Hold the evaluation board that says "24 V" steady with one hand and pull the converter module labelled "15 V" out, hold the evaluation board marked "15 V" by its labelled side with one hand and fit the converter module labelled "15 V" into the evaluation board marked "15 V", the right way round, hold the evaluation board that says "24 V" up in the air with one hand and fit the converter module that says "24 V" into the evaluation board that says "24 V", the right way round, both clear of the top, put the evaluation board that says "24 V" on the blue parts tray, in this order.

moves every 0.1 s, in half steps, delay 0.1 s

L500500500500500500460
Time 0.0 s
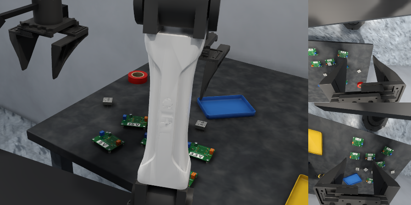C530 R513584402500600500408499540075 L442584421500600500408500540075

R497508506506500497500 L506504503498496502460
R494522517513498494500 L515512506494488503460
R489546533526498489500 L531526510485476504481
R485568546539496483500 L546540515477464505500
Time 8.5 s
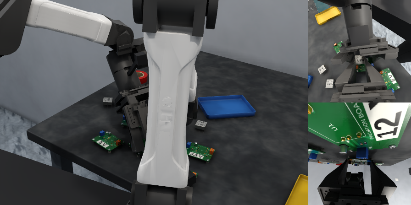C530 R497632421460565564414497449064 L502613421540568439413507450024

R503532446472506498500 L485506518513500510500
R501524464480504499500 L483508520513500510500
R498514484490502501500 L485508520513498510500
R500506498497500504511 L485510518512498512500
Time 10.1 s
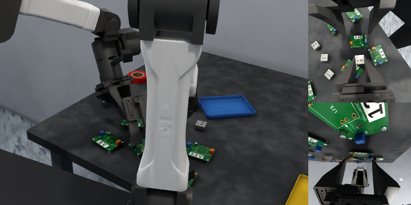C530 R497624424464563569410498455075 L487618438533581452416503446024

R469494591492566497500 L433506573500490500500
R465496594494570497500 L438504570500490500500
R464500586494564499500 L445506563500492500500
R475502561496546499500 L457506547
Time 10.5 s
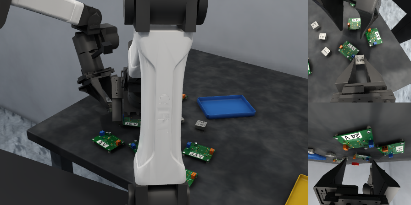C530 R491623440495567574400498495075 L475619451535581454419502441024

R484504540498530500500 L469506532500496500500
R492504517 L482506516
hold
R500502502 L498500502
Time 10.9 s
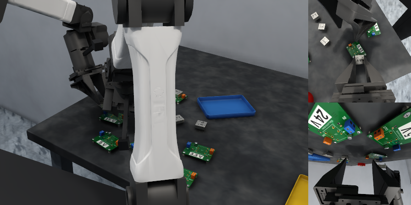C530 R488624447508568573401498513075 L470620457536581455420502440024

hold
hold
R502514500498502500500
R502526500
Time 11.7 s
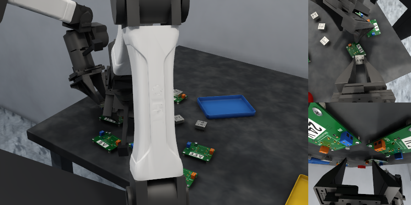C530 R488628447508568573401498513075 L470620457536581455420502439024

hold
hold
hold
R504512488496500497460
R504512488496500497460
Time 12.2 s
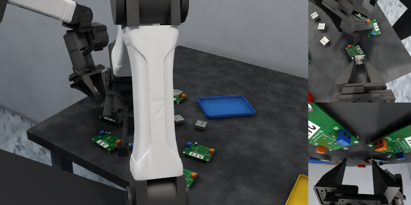C530 R488628448508567574401497513075 L470620457536581455420502439024

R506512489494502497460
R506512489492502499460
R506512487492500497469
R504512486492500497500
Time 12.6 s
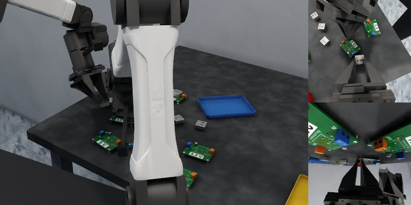C530 R488628449508566575401497514000 L470620457536581455420502439024

hold
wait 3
R501500490494500499500 L486498512
R497488494496502499500 L475496521
R486478500494506499500 L473496522500502500500
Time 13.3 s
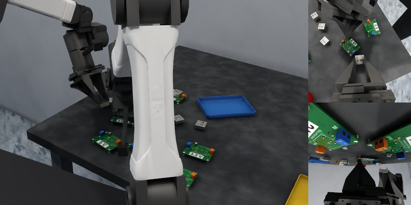C530 R488628448508566574401497514000 L469620458536581455420502439024

R473476506494512499540 L477498517
R466482509496514499540 L486500510
R471492508498512498540
R481500505498508498540
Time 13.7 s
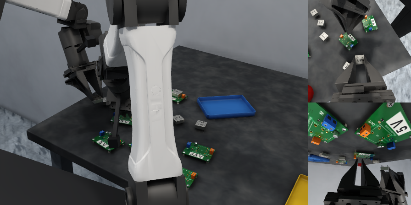C530 R484624449513569572402498519023 L465620461536581455420502440024

R492500503498504500535
hold
hold
hold
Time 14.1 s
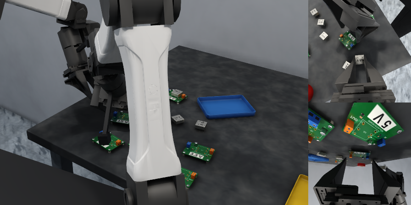C530 R482624450515569571403499523075 L465620461536581455420502440024

hold
R500516500
R500528500502502500500
R500530502
R502522502
R500516502
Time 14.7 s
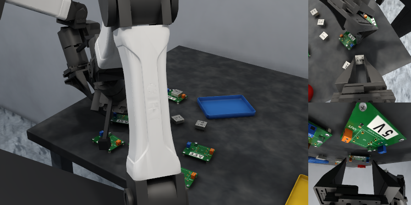C530 R481628450516569571403499523075 L465620461536581455420502440024

hold
hold
R502502500
R502502500500500500460
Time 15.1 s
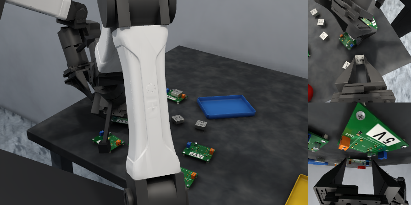C530 R481629450516569571403498523075 L465620461536581455420502440024

R500502500500500500460
R500502500500500500460
R502502500500500500490
R500502500500500500490
R498502500500500500490
R500502500
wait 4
R502496500500496500500
R504490501500488500500
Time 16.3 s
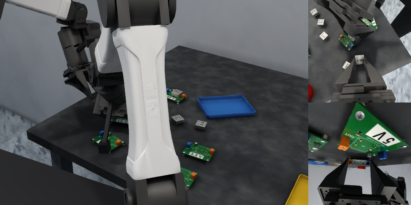C530 R482629450516568571403498523064 L465620461536581455420502440024

R502488498500472500500 L500500498
R504488499502456500500 L507500495
R505492497502440500500 L519500491
R505496497502430500500 L536500485
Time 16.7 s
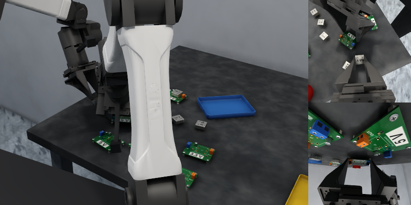C530 R482628449501569573400498503064 L465620460536581455420502440024

R505500495502424500500 L558502476
R509502495502426500500 L573504468
R509504495502434500500 L573508466
R509508495502446500500 L563510468
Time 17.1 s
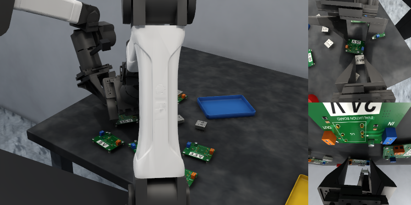C530 R484628448468568566409498458064 L476620456536582455420502440024

R506508497502466500500 L544512474
R504508499502482500500 L523512481
L510508489
L505506491
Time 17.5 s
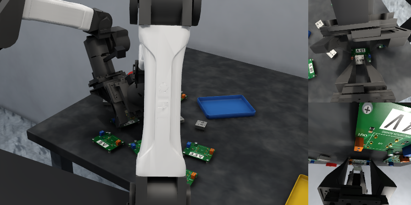C530 R485629448455567559420499440064 L484622452536582455420502440024

R500504498
L503502494
hold
hold
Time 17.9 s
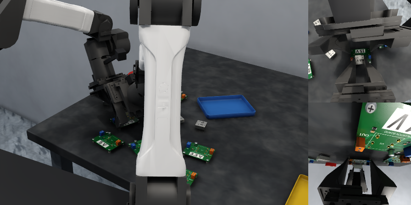C530 R485629448455567559420499440064 L484623451536582455420502440024

hold
L504498499
L506500499498500498500
L506502499
L504506499
L502506498
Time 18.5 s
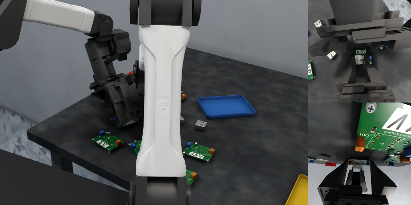C530 R485629448455567559420499440064 L485624451536581454420502440024

L502504498
hold
hold
R502502498 L491524509509500509500
R502500498498502500500 L479546517518500519500
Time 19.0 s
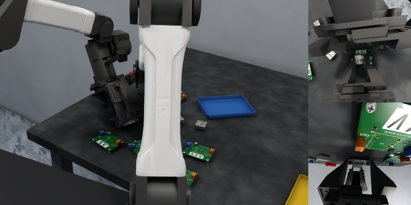C530 R485629448455567559420499440064 L485624451536581454420502440024

L468566528527502526500
L461580535530502530500
L452590540535502535500
L448596543537502539500
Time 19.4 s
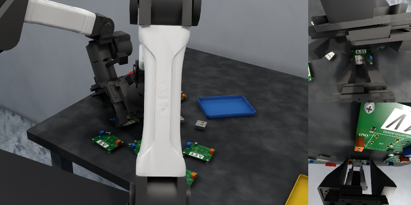C530 R485629448455567559420499440064 L484627452534584457419502441024

L447594545
R502500498500500500500
L447590545537502537500
L452584542535502535500
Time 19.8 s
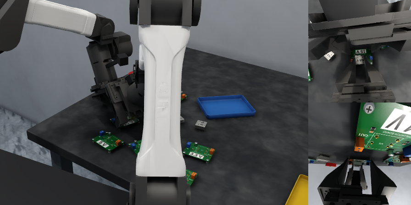C530 R485629448455567559420499440064 L484628452533584457419501441024

L468558530525500524500
R501502496498500500500 L484528514511500512500
R502510488494502499500 L500498502500500500500
R505518480490502499500 L509478491491500493500
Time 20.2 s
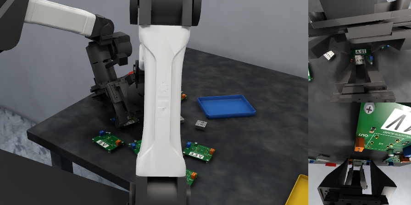C530 R485629448455567559420499440064 L484627451534583456420502441024

R504510488494500499500 L507486493
R498500498500498500500 L502498498496498497500
R498500500 L501502496
L501502496498500500500
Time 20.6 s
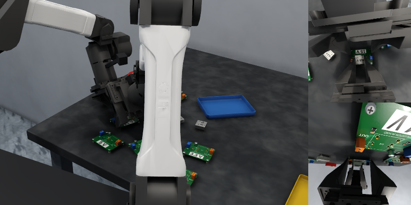C530 R485629448454567559420499440064 L485626451536582455420503441024

R502500500
hold
L500500500498500500510
L500500500498500500504
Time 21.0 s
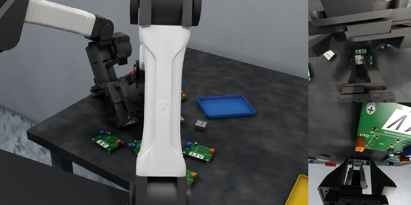C530 R485629448454567559420499440064 L485626451536582455420502441024

L500498498
L499490504
R500498500500500500511 L496480512502500498500
L492470513502502498500
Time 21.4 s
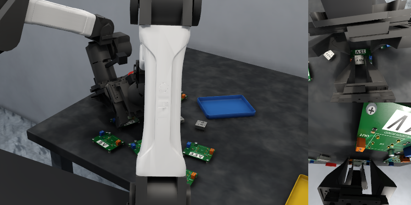C530 R485629448455567559420499440064 L484626451536582454419502441028

L488468514505506497500
L484474512513518494500
L481488507522534489500
R500498500502500500500 L479500505530550484500
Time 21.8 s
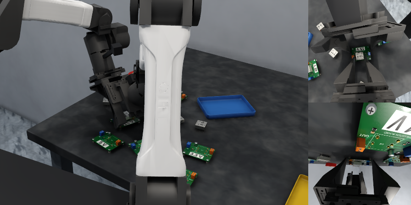C530 R485629448455567559420499440075 L482620454535583457416508447028

L477508503537560481510
R501492496500500500500 L475510507539564481500
R505484491 L474514511539566483500
R510474483 L473512517539568483500
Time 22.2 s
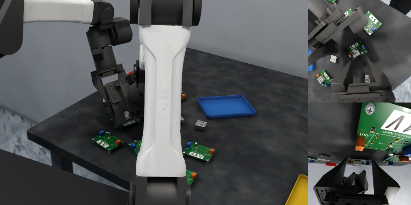C530 R485628448455567559420499440075 L478621455530588464405527486038

R516466474 L475510519539570483500
R521466465502504502500 L477506523538570485500
R525472453504506503500 L480502528538570485500
R526486443504508503500 L480504529538570487500
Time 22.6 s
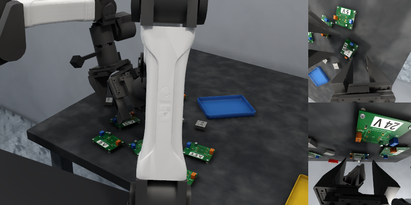C530 R489623443455566560419499441075 L474622459527593475413535536038

R525494437504510503500 L480506529536570489500
R525502437504510503500 L483500532538570491500
R523506439506510503500 L491498535538570491500
R517508448 L495496534535572493500
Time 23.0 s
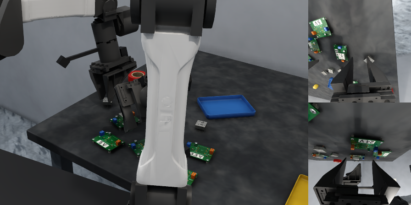C530 R493622431458564564416499446075 L471623464524596486441526577038

R514506458504506501500 L497496534535572495500
R510504473 L502492531533566495500
R506504485 L506492527529558496500
L507496519521544497500
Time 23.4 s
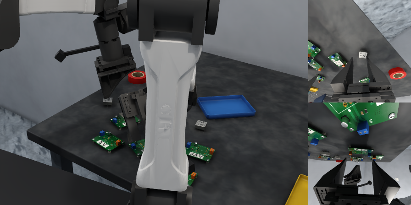C530 R496623424460563567414500449075 L470622470524597496481508598038

R501502496 L506500513514528500500
L503502506
hold
L502500500500502498500
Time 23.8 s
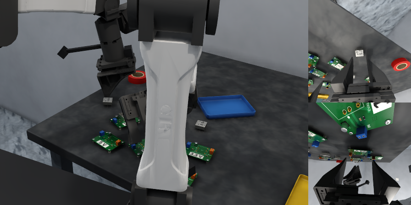C530 R496624424460563567414500449075 L471622472524597500498501600038

hold
L502498500
R500500502 L500500502
R500514500 L502510500
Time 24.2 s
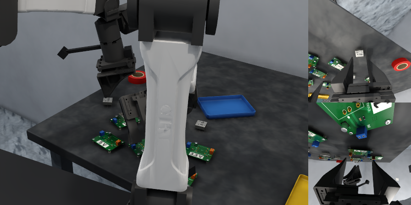C530 R496624424460563567414500449075 L471622472524597500498501600038

R498530500 L502526498
R498534498 L500532500498502500500
R498526500 L500528500
R498516500 L502520498
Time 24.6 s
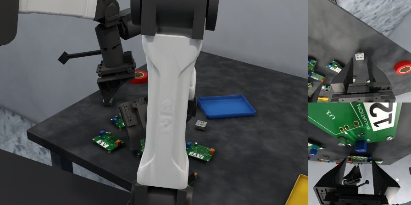C530 R496628423460563567414500449075 L471626472524597499499501600038

R500510500
L500508500
hold
L502502500500500500500
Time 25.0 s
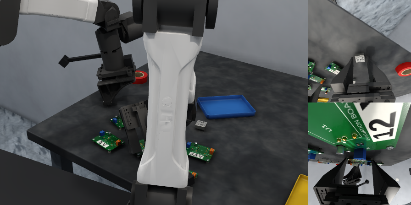C530 R496630423460562567414500449075 L471629472524597499499501600038

R500502500498500500460 L502500500500500500462
R500502500498500500460
R500502500500500500460
R500502500500500500490
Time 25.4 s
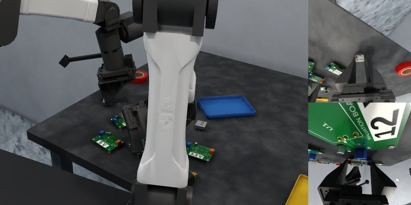C530 R496630424460563567414500449064 L471628472524597499499501600024

R500502498500500500490
R500502498498500500490
R498502498
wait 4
R500492500 L498494498500494500500
R500480502500500500500 L499488496500486500500
R499464508502498500500 L497486490500468502500
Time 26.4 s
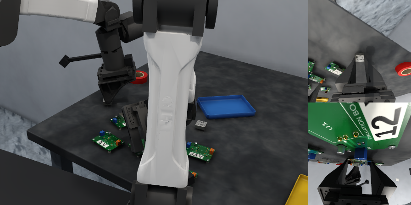C530 R496630424460563567414500449064 L471628472524597499498501600024

R496456516500494500500 L498488486500452500500
R490456531500488500500 L499492482498436500500
R486460544500484502500 L497494479498424500500
R482464558500478502500 L497498477498420500500
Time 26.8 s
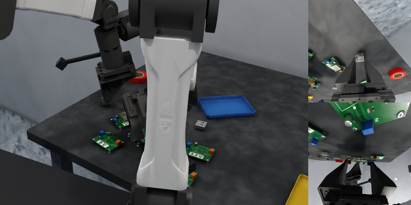C530 R495623427458563565416500446064 L471626469523597505471502596024

R480468568500476502500 L495498475498418500500
R480470570500474500500 L495498475498418500500
R480472568500474500500 L495500475498418502500
R482474560500478500500 L495500475498418502500
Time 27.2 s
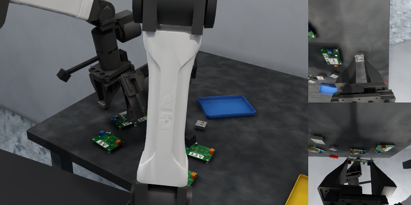C530 R492616438448562559424499435064 L470626465517597514427503568024

R483480550500482502500 L493500475498418502500
R487486537500486502500 L492498473498420502500
R492490525500490500500 L492500473498418502500
L492500473498418502500
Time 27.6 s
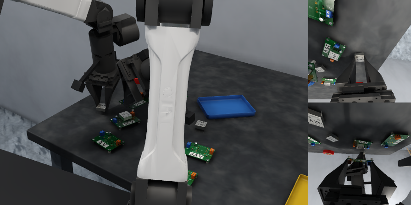C530 R489613448441562552433499426064 L469626460507598519403503522024

L494500473498420500500
R498498502 L493504477498430500500
L495508481500442502500
L495512489500462502500
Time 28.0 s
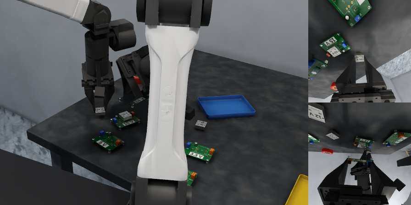C530 R489612449441563551434499425064 L467627455497598518404502472024

L499512496500480500500
L498508498
hold
hold
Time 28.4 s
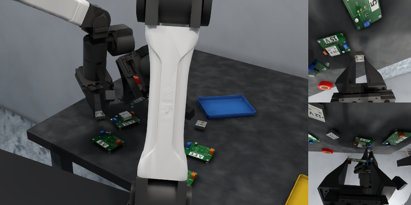C530 R489612449441562551434499425064 L467628454494598517410502456024

L500504500500500502514
hold
hold
hold
